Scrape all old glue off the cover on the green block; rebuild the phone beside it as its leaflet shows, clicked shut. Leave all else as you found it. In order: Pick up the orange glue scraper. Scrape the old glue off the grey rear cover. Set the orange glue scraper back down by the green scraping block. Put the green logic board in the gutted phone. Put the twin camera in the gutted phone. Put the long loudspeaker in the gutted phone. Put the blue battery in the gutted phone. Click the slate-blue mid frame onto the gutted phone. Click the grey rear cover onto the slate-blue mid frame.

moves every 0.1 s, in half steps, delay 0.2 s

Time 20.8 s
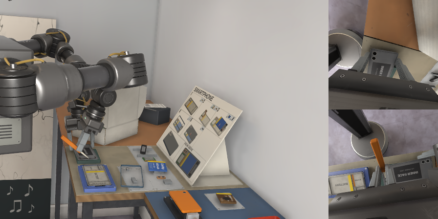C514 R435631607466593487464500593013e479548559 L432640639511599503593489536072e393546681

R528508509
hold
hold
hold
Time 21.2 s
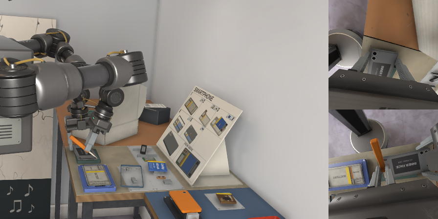C514 R441631609466593487464500593013e478547560 L432640639511599503593489536072e393546681

R500500497
R488492493
R464490485
R441494478
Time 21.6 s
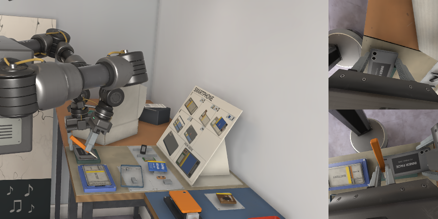C514 R442631609466593487464500593013e479547559 L432640639511599503593489536072e393546681

R432500473
R435502476
R459506484
R486510495
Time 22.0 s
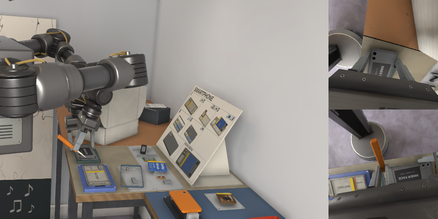C514 R430630604467594488465500594013e479548559 L432640639510599503593489535072e393545681

R508512503
R516508505
R530508510
R539510515
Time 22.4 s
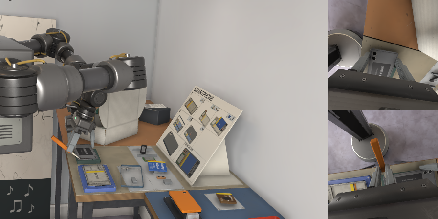C514 R427631603466593487465500593013e479550560 L432640639511599504593489535072e393546681

R543510516
R546510515
R548510516
R546510515
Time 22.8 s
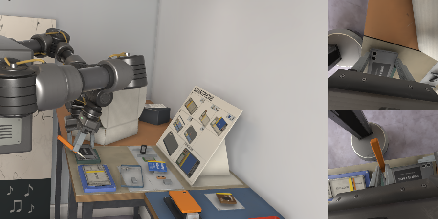C514 R432631606466593487464500593013e479549559 L432640639511599504593489536072e393546681

R546510515
R542508514
R524500508
R497492498
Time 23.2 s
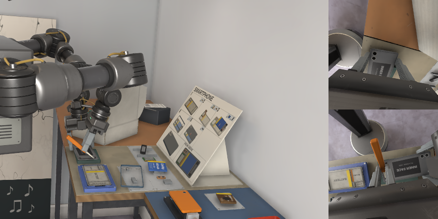C514 R440631608466593487464500593013e479548559 L432640639511599504593489536072e393546681

R464490485
R440494477
R432500473e500504500
R437502477e498506503
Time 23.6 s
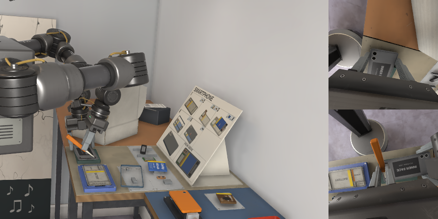C514 R437630607467594488465500594013e479547559 L432640639510599503593489535072e393545681

R459506484
R486510495
R506512502
R518508506
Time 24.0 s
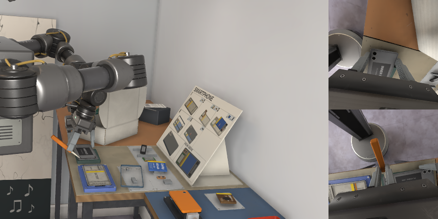C514 R427630603467594488465500594013e479549560 L432640639510599503593489535072e393545681

R529508512
R539510515
R545510517
R548510516
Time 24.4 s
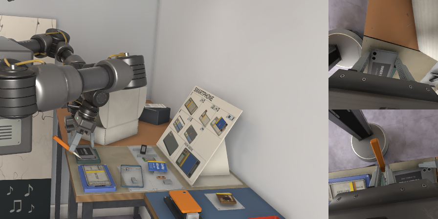C514 R429631604466593487464500593013e479549560 L432640639511599504593489536072e393546681

R548510516
R546510515
R546510515
R542508514
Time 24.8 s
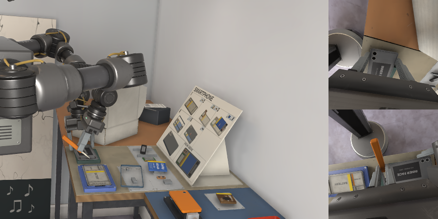C514 R436631607466593487464500593013e479548559 L432640639511599504593489536072e393546681

R522500507
R497492498
R464490488
R441494478
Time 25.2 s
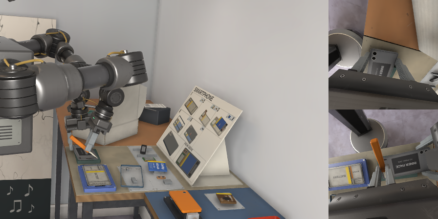C514 R442631609466593487465500594013e478547560 L432640639511599503593489536072e393546681

R429500474
R435502476
R459506484
R486512495
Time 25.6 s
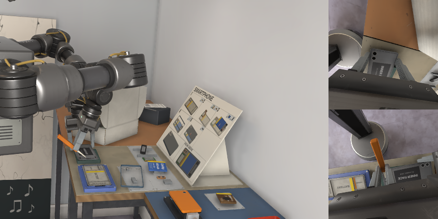C514 R430630605467594488465500594013e479548559 L432640639510599503593489535072e393546681

R508512503
R517508508
R529508512500500500500
R539510515
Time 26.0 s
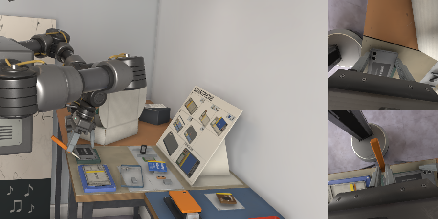C514 R427631604466593487465500593013e478550560 L432640639511599504593489536072e393546681

R543510516
R546510515
R546510515
R546510515
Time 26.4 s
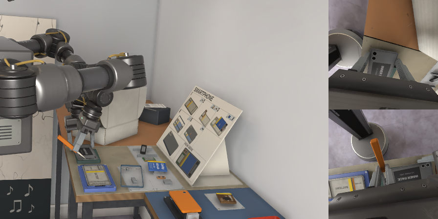C514 R432631606465593487464500593013e479549560 L432640639511599504593489536072e393546681

R546510515
R542508514
R522500507
R502490497
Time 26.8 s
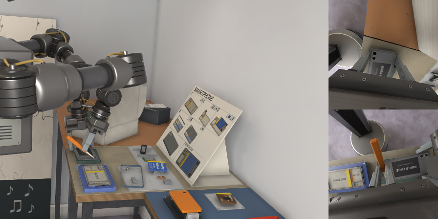C514 R440631609465593487464500593013e478548560 L432640639511599504593488536072e393546681

R492484484
R495484476
R499486472
R501488473
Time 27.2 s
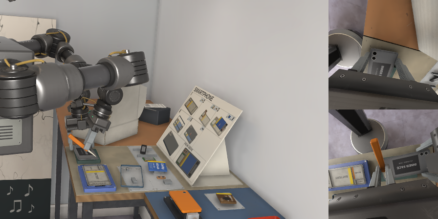C514 R441629608467593487465500593013e479547559 L432640639510599503593489535072e393546681

R502492481
hold
hold
hold
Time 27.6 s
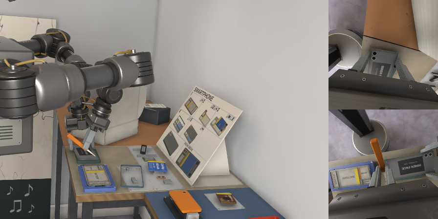C514 R441627603467593487465500594013e484546555 L432640639510599503593489535072e393546681

L500502500502500501512
hold
hold
hold
hold
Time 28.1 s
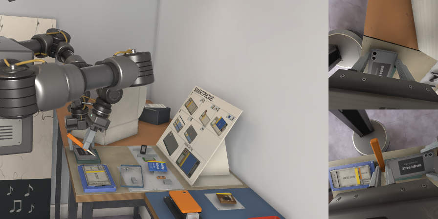C514 R441627603467593487465500593013e484546555 L432640639510599504593489535073e393545681

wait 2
L501498498
L500496500
L498490499
R500500503501494498500 L494482498
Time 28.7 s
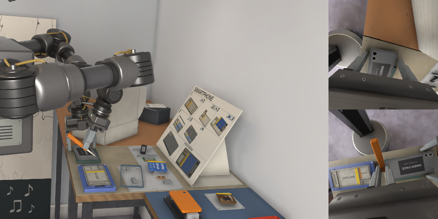C514 R441627603466593487465500594013e484546555 L432641639510599504593489535084e394546680

R506502509505484494500 L488472499
R514504521509466484500 L479464504498500503500
R523506535515446477500e445456536 L467460510498500506500
R531506549525430471500e436448537 L457460517496500509500
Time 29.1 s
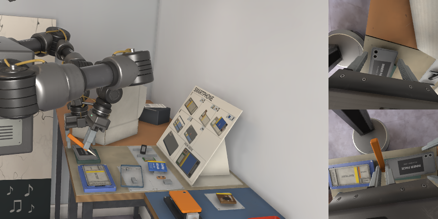C514 R441627604469594487460499592013e482545556 L431637639510599504593489535084e393543681

R533506555530420470500e447454527 L452462524496500512500
R534506561535414474500e472468511 L457468523496500512500
R533506563539414479500e494476498 L471478515497500508500
R531506564542416484500 L484488508498500506500
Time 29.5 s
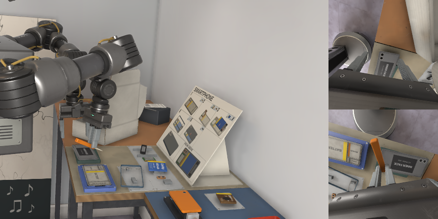C514 R446628611488599490428498570013e471536563 L424630641505600502593494535084e384537683

R527506563544418491500 L493496502
R520510556541426496500
R514520544531442499500
R508530526520462500500 L500500500
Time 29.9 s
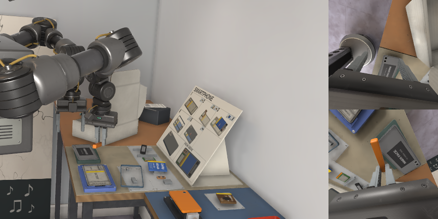C514 R452630624501599515401499516013e472532561 L419626644500600500594500535084e379535684

R503538512510482503500e523544493
R499536504504494501500e519548495
R500530500e507534500
R501520498500500500500
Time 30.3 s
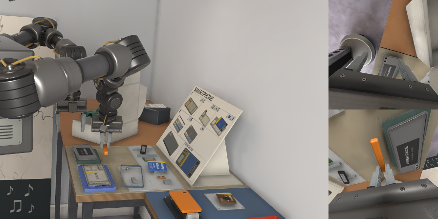C514 R455635632493594533402500479013e478538558 L419626644500600500594500535084e379535684

R500514500
R500508500
R500506500
R500502500500500500510
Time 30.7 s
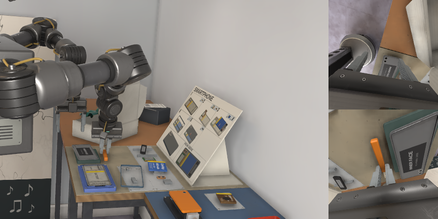C514 R455640632493594533402500478013e479544559 L419626644500600500594500535084e379535684

R498502499502500501509
hold
hold
hold
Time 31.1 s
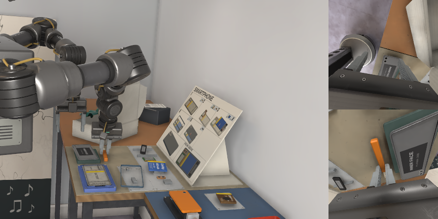C514 R455641632493594533402500478013e479544559 L419626644500600500594500535084e379535684

R500500500
hold
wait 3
R500494500
R500486500
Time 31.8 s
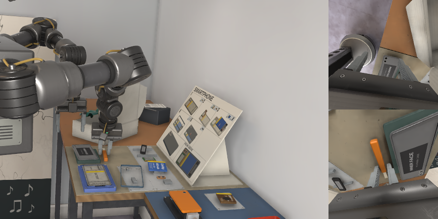C514 R455641632492594533402500478022e480544558 L419626644500600500594500535084e379535684

R500476500
R500468500
R502462497498504499500
R506462495498510499521
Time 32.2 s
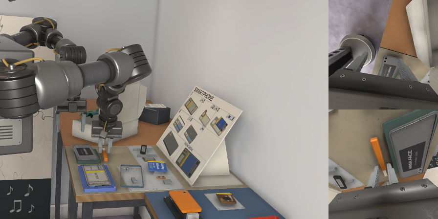C514 R455639632492594534402500478022e480543558 L419626644500600500594500535084e379535684

R518468486497526500500
R531480476494544501500
R547490465492566501500
R558496456490584503500
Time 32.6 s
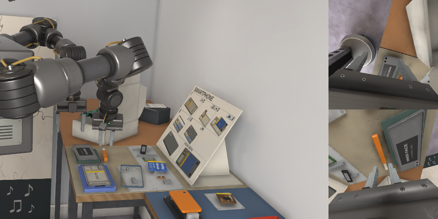C514 R457631631495594533401500487036e480537557 L419626644500600500594500535084e379535684

R562500449490592503500
R563500447490592503500
R563500447491594506500e512506491 L503500492
R560502448491596508500e513508490 L509500482500500500475
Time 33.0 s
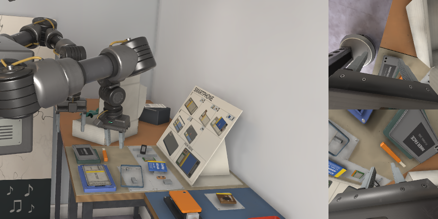C514 R467630623510596526408499540043e483537554 L419626644500600500594500535084e379535684

R557502448493594510500e514510488 L524502458e554490478
R558502446494594508500e514500485 L539504432e585492464
R558500446496594509500e516490482 L553506407500502500500e610490445
R557500448498594509500e520490477 L562506396e618500434
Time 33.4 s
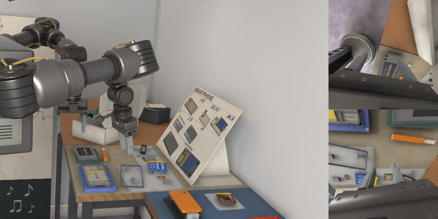C514 R480630612517598510453499588043e486539552 L421626640500600500594500535079e384534683

R556498450502594511500e526494469 L570506405e612502429
R555500451502594511500e529496465 L581506423e592504432
R554500453503592510500e536504457 L595506462500502500500
R552500454504592508500e537508455 L607504491
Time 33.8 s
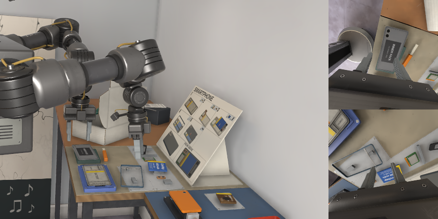C514 R491630601513599499518499598043e490537547 L433628621500600500594500535059e408533670

R552500454507594508500e540506448 L619504515
R551502456508590506500e538508446 L623506526
R546508462506578505500 L627504531500502497500
R536514470506562505500 L627504531
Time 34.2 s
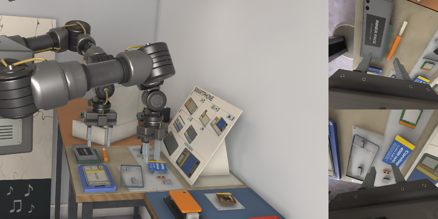C514 R502630592504600497574499567043e498538538 L454629617499600500594501534059e419535660

R522516481503538502500 L624504532501502498500
R512512491502518501500 L620506531
R503508500 L605510527
R500502500 L581514522
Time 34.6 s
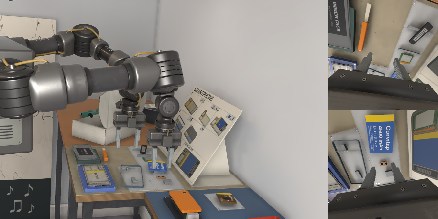C514 R510633585500600500596500528043e504542529 L480630623499600500594501533059e429538648

L549516515
L523514510
hold
hold
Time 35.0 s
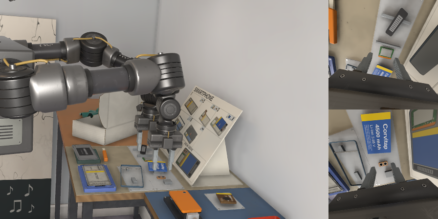C514 R511634585500600500597500525043e504543528 L497632627499600500595501533059e439543633

L500500503
hold
L500500500
L500502500
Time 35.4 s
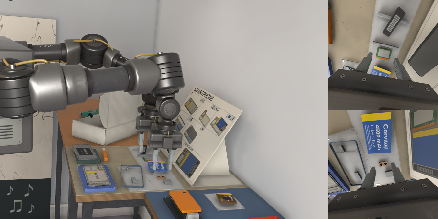C514 R510634585500600500597500526043e504543528 L498633627500600500595500533059e439544633

L500508500500502500500
L500518500
L503528500500502500500
L503532500
L500530500
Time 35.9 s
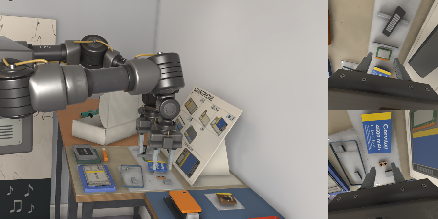C514 R510634585500600500597500526043e504543528 L498635627500600500595500532059e439546632

L500522500
L500514500
hold
hold
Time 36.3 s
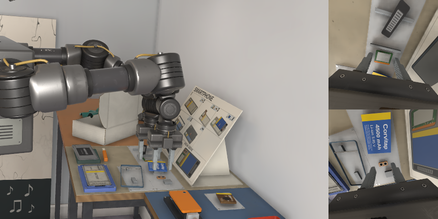C514 R510634585500600500597500526043e504543528 L498641627500600500595500531059e440550631

hold
L500502500500502500483
hold
L500502500500500500500
hold
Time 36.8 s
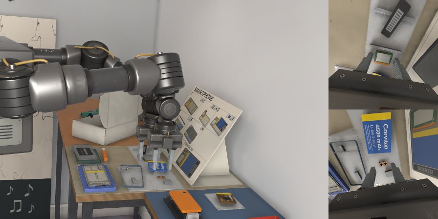C514 R510634585500600500597500526043e504543528 L499642627500600500595500531054e440551631

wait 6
L500496500
L500488500
L500476500
L500468500
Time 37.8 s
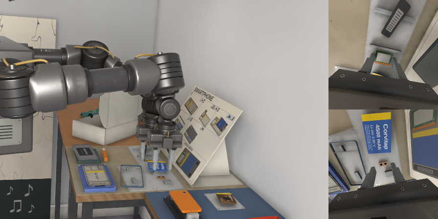C514 R510634585500600500597500526043e504543528 L499641627500600500595500531046e440550631

L498462499e496466502
L494460495
L477466480
L459474464
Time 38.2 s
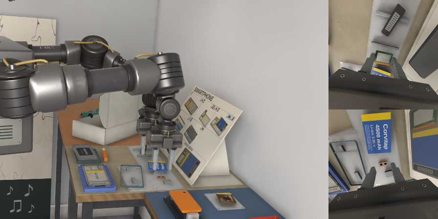C514 R510634585500600500597500526043e504543528 L498635627500600500595500531046e440546632

L434486445
L415494427
L405498417
L401498415499502502500e485490523
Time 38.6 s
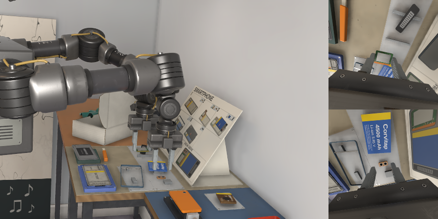C514 R510634585500600500597500526043e504543528 L491630621500600500595500531046e436540639

L403500413e494492508
L403502413e502484491
L404504414e509482479
L411506422e514486468
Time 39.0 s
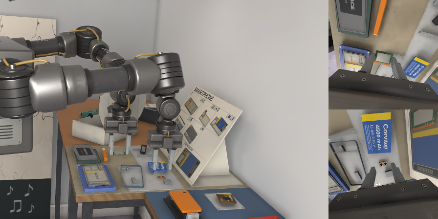C514 R510634585500600500597500526043e504543528 L469630601501600500595499530046e432538644

L429514438
L452522458
L474524478
L492520491
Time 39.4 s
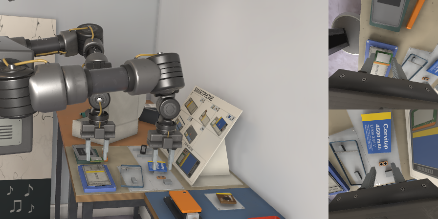C514 R510633585500600500597500526043e504543528 L454631588501600500595499530046e434535639

L498512499
hold
hold
L500500500
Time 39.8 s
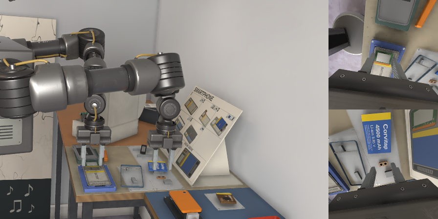C514 R510634585500600500597500526043e504543528 L451635585500600500595500530046e436539638

hold
L500502500
L498506499
L498508499
L498510499498502499500
L500510500
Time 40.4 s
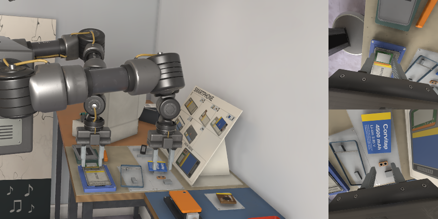C514 R510634585500600500597500526043e504543528 L450636585500600500595500530046e436539638

hold
L500502500500500500510
hold
hold
